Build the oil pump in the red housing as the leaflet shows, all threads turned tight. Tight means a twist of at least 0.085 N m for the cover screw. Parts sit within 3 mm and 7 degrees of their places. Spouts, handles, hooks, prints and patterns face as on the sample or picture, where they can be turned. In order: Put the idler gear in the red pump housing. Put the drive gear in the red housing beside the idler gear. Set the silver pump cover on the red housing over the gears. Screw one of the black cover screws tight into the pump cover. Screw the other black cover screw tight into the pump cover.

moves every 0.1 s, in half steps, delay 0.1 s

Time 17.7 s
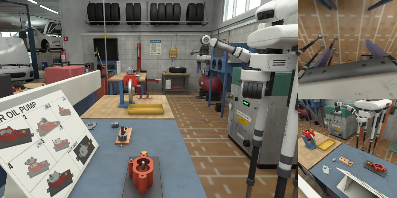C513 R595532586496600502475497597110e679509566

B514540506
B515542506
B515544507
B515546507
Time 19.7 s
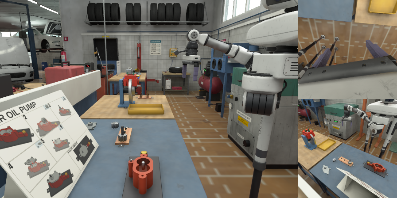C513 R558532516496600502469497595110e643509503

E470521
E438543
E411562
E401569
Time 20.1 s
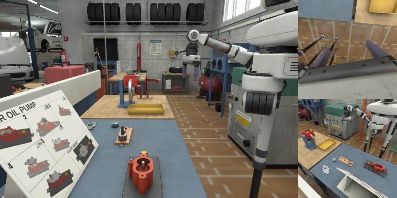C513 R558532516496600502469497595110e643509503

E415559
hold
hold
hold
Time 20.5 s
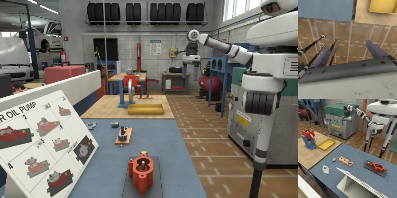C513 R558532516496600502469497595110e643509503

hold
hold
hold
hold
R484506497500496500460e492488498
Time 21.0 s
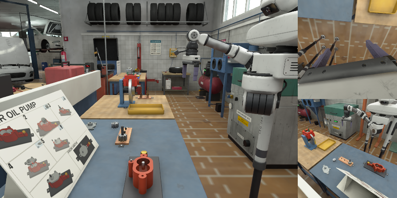C513 R558532516496600502469497595110e643509503

R465514492500492500460e478484503
R441524486500488498460
R423532481500484500500e441490518
R408538478500482500460e427490518
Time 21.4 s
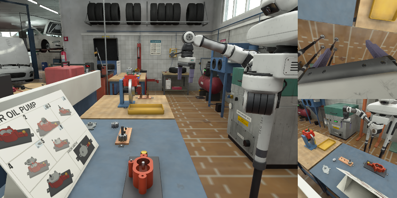C513 R550535514497600502463497593102e639507504

R400538476500480500460e417496521
R396540476500478500472
R396542476500478500500
R398542476500478500500
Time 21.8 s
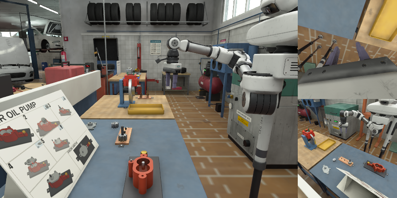C513 R529543509497600501450498586052e622506508

R398540474502478500500e402512508
R398542474502478500500e402514502
R398542474500478500500e400518498
R396542476500480500500e401524494
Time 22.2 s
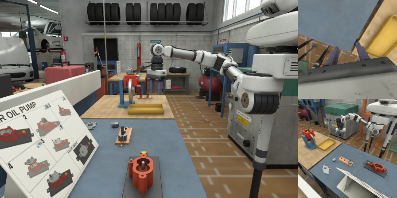C513 R508552504498600501437498577052e601509510

R396540476500480500500e399522486
R398540476500478500500e399524480
R398540476500478500500e400526474
R398542476500478500500e398526466
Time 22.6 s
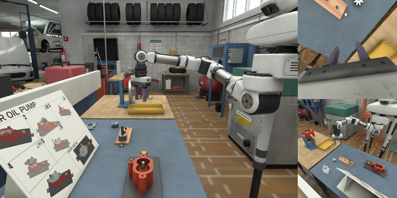C513 R487560499499600500426499567052e580514508

R396542476502478500500
R398544476502476500500
R402546478500474500500
R419552483500480500500
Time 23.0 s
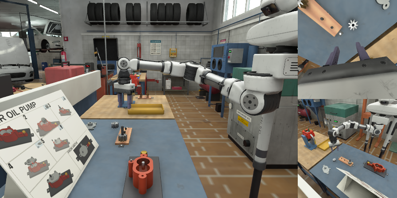C513 R467569494500600500416500554052e559520499

R437552488500488502500
R466542494
R488530499500498502500e490508495
R500516502e504502504
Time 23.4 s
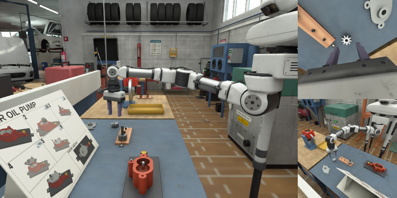C513 R456578491500600500412500547052e546527491

R500508502
hold
hold
hold
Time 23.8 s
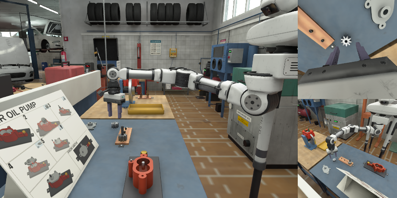C513 R456580491499600500412499547052e547528491

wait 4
R500510496500498500500
R500522492
R501532490500498498500
R500532492
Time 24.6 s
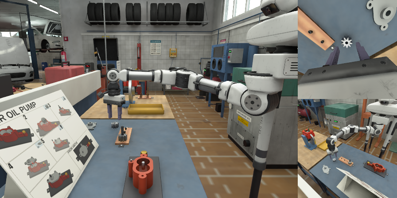C513 R456583490499600500411499546052e547529492

R500528494
R500524498
R500514500
R500506500
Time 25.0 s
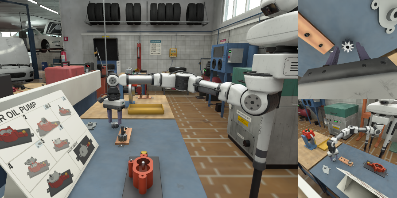C513 R456589489500600500411500546052e546532492

hold
R500500500500500500482
hold
hold
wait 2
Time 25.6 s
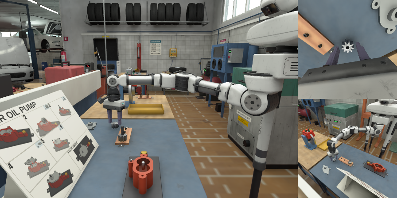C513 R456589489500600500411500546045e546532492

hold
hold
R500500500500500502494
hold
hold
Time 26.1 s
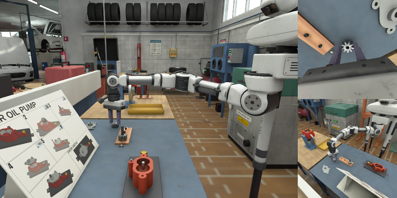C513 R456589489499600500411500546039e547532492

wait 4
R498500498
hold
hold
R500500500
R500498500
R500490500
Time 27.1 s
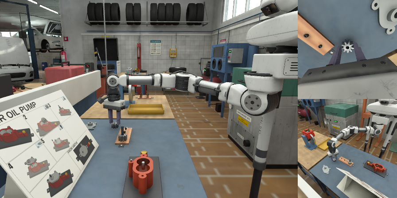C513 R455589489499600500411499546039e547532492

R500476500500498500500
R500450500500494500500e498470494
R504430496500490500500e500460494
R512422471500486500500e506456498
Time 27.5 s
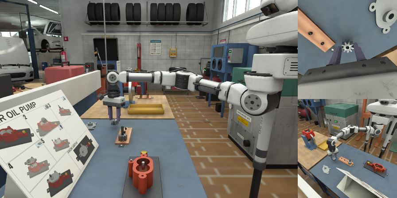C513 R455582489499600500410499543039e547530492

R521430443500484500500e512462503
R529448416500482498500e516468505
R536470404500482498500e516476507
R540484397500484500500
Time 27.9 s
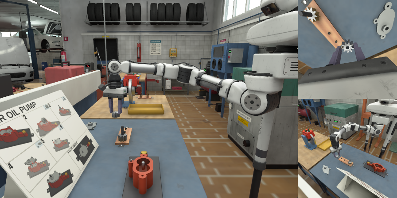C513 R460570476500600500405500532039e549522492

R540490395500484500500
R538492396500484500500
R538494394498486498500e496490492
R538494396498486498500e491488489
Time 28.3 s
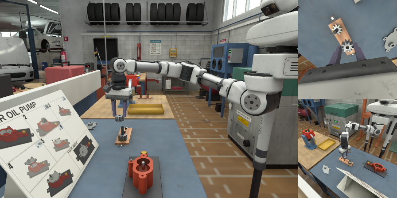C513 R468568455499600501402499521039e551520493

R540492395500484500500e487486485
R538492396500484500500e483488481
R538492396500486500500e478490475
R538494396498486498500e476490471
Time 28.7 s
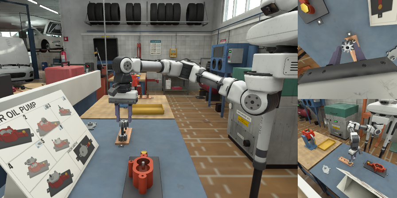C513 R476567434500600501401500511039e549517490

R540494395498486500500
R540492395500484500500
R538492396500484500500
R538492396500486498500e465488452
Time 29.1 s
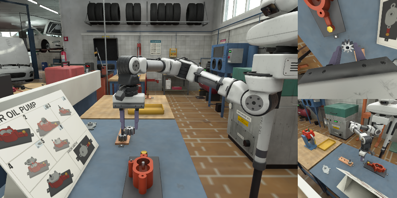C513 R485566412500600501400500500039e543515484

R538494398500486500500e467486450
R538494398500484500500e465488444
R538498400498482500500e464494440
R533506410498486500500e469498446
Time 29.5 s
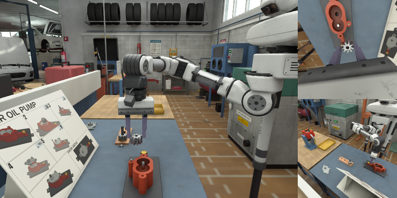C513 R493565391500600500401500489039e536513473

R528516428500490500500e473504452
R516522459500494500500e484508475
R505522486
R500514500
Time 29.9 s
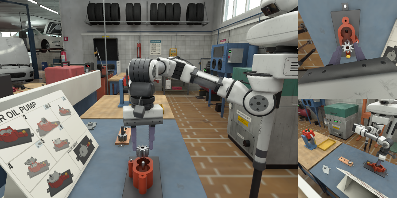C513 R497568379500600500402500483039e530513464

R500506502
R500502500
hold
hold
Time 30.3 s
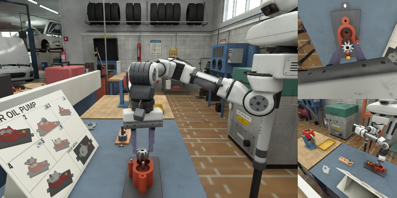C513 R497570379500600500402500483039e530514464

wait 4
R502502502
R502506504
R502508504500498500500
R502506502
R502508500
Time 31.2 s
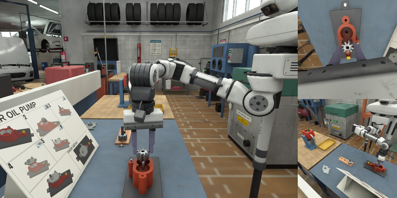C513 R498571380500600500402500482039e530515464

R502508500
R500510500
R500512500
R500516500
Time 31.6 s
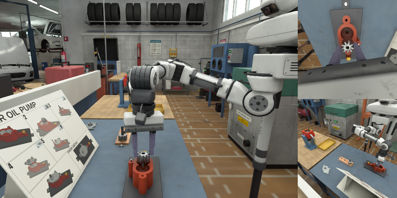C513 R498573380500600500402500482039e530516465

R502518500
R502518500
R500518500
R500512500498500498500
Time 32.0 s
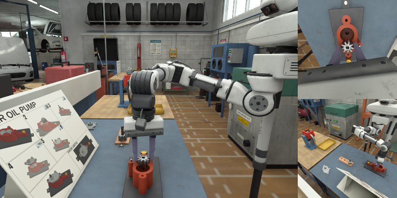C513 R498577380500600500402500482039e529518465

hold
hold
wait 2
R500500500500500500510
R500500500500500500508
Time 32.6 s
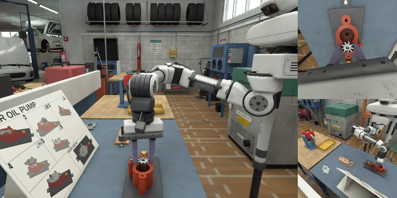C513 R498579380500600499402500482039e529519465

hold
hold
hold
hold
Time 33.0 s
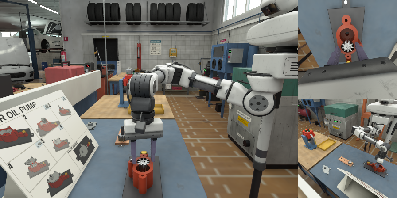C513 R498579380500600499402500482047e529519465

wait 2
R500488500
R500472502500502500500
R498452506494508500500e513478513
R495444512486516499500e522480529
R488452529482522499500
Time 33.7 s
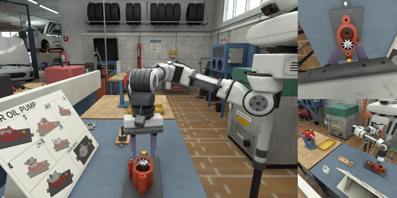C513 R498573380500600498401500484047e530517466

R483472545480524501500
R478486561478526505500
R474492570476528507500
R469496580474530508500
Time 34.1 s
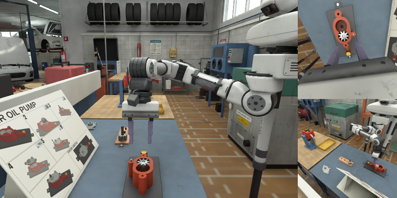C513 R495566388498599484400498501047e538518478

R465498588474530508500e567536580
R464498592474530508500e573540578
R464496594474530508500e572542568
R464498594474530508500e572544560
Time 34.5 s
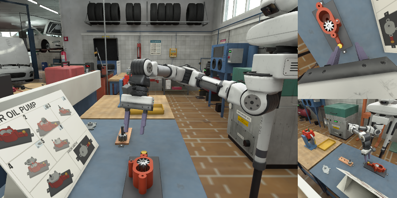C513 R488565406487594468403494522047e551525495

R464498594474530508500
R464496592475530510500
R465498590475530510500
R469500582476530507500
